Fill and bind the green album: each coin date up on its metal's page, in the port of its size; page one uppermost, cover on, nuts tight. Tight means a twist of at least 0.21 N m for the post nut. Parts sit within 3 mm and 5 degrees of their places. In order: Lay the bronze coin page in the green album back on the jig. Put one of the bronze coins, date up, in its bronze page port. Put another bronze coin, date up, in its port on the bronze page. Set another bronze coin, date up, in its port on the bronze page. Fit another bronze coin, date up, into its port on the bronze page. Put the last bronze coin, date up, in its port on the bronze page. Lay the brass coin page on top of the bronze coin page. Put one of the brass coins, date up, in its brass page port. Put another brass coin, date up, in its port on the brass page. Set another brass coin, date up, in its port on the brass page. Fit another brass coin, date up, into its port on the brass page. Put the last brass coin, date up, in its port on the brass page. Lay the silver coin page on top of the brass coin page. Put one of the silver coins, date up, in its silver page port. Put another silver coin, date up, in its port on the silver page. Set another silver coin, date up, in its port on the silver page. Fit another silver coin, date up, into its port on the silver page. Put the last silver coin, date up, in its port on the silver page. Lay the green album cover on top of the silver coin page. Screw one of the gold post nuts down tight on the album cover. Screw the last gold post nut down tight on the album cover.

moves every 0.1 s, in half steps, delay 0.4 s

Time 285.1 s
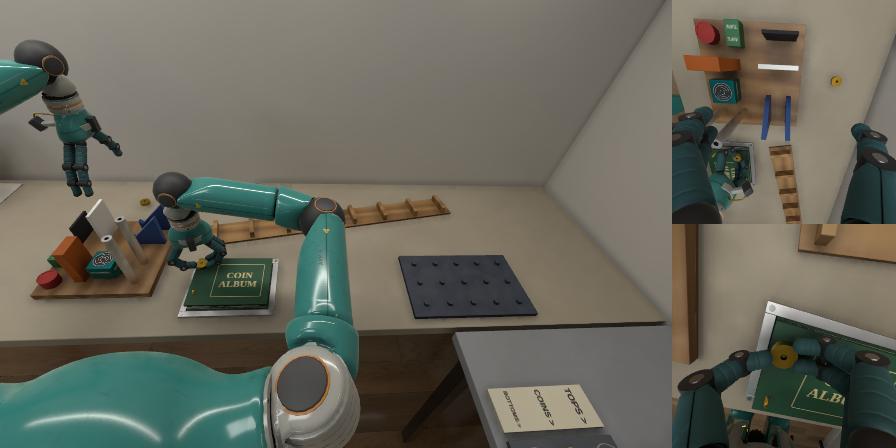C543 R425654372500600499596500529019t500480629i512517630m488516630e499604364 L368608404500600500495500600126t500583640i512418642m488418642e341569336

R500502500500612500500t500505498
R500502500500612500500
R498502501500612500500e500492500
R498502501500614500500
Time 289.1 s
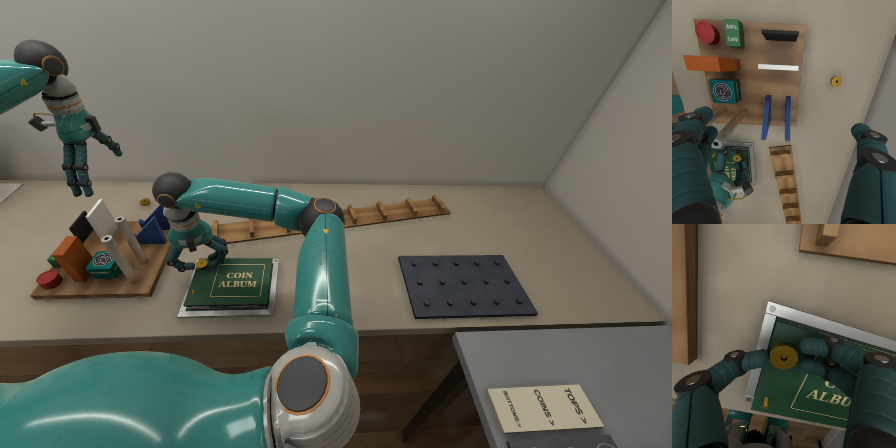C543 R425655372500600499587500548030t500476630i512523630m488523630e499604364 L368608404500600500495500600126t500583640i512418642m488418642e341569336

R500500500500388500500
R500500500499388498500t500504500i500496500m500496500
R500500500499388498500t500505500i500495500
R500500500500388500500m500495501
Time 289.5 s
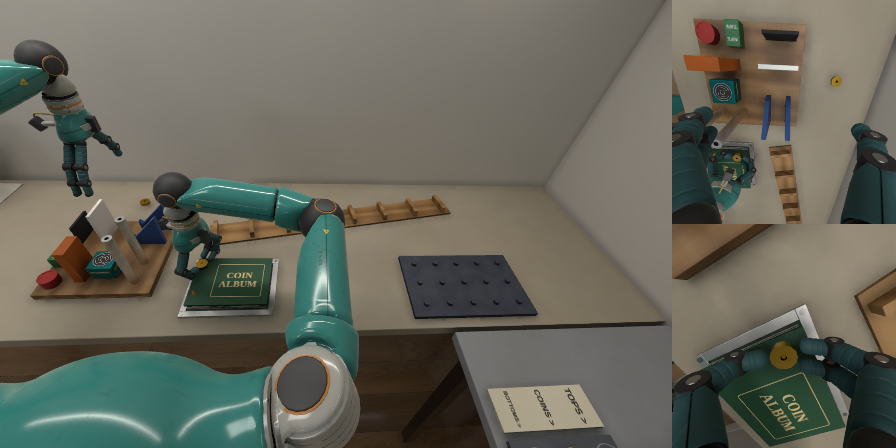C543 R425655372500600499524501597030t500476630i512523630m488523630e499605364 L368608404500600500495500600126t500583640i512418642m488418642e341569336

R500500500500388500500t500499499i500495500m500495500
R500500503500402500500t500498499i500495500m500495500
R498500501500478500500t500501499i500499500m500500499
R500500500500562500500t500504499i500499499m500499499
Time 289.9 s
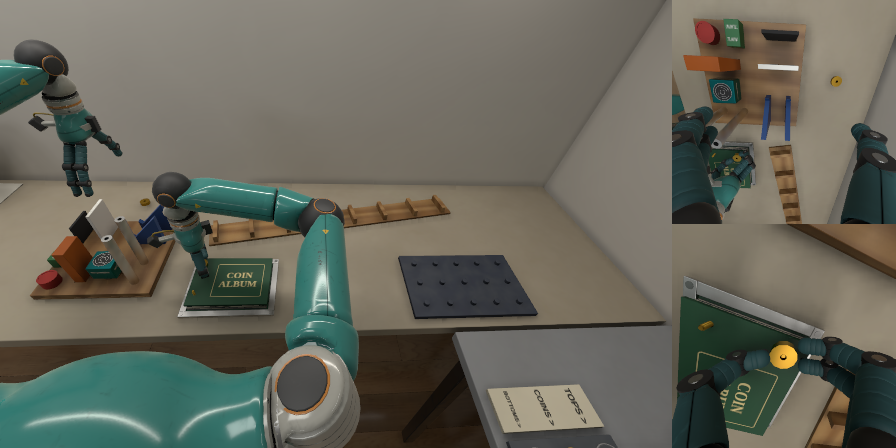C543 R425655372501600499445501583025t500478630i512520630m488520630e498605364 L368608404500600500495500600126t500583640i512418642m488418642e341569336

R502500499500604500500t500506498i500498498m500499498
R500500500500612500500t500504498i500498498m500499499
R500500500500612500500t500502499e500494500
R500500500501612502500t500502499
